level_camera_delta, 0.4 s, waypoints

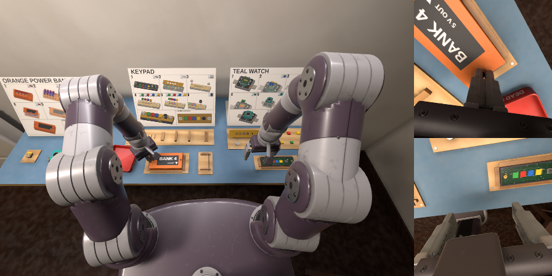R 210 657 340, 0 100 0, 100 0 6, 94. L -264 751 373, 0 100 1, -75 1 -66, 5. Base. Camera 800, 0 84 54, 100 0 0

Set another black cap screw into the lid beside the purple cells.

R500500500 L503501500499607500495 B500500500
